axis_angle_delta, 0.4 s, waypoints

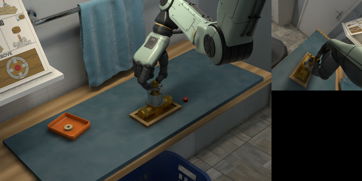R 450 -199 122, 0 0 -100, 27 96 0, 8, tips 22 36 128, 24 74 130, 8 52 86, -13 49 77. Camera -98 792 814, 45 -72 -53, -87 -50 -6

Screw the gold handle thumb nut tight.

position: -0.1 -0.2 0.0; rotation: 0.00 -0.01 -1.00 33.4; gripper: 0.0; thumb: 0.1 1.0 -0.3; index: 0.1 -1.1 -0.5; middle: 0.0 0.0 -0.6; ring: 0.0 0.0 -0.4
